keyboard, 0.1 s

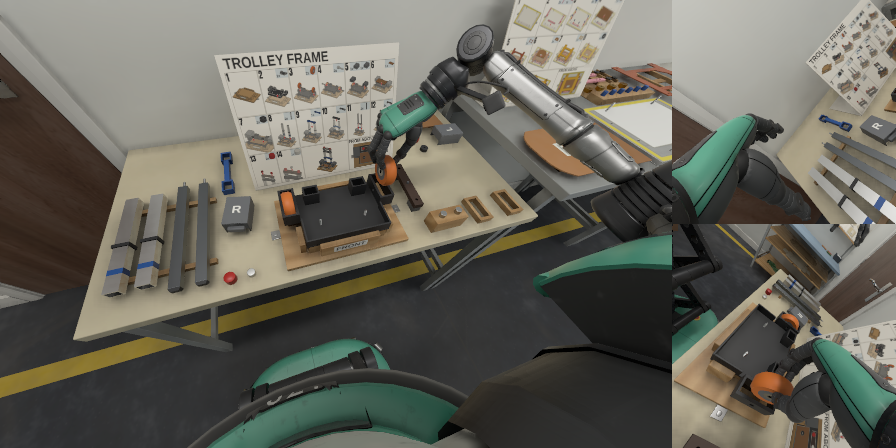R 135 334 392, -2 100 1, -96 -1 -28, 18, tips 14 31 124, 23 64 125, 6 64 125, -10 43 56, -22 42 51. L -432 181 203, 4 97 25, -14 26 -96, 96, tips 15 12 123, 21 -106 124, 4 -106 125, -13 -107 122, -28 -104 102. Base. Head -17 47. Camera 1243, 4 83 55, 100 -5 0

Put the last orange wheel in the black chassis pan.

R> f3 l1 x15
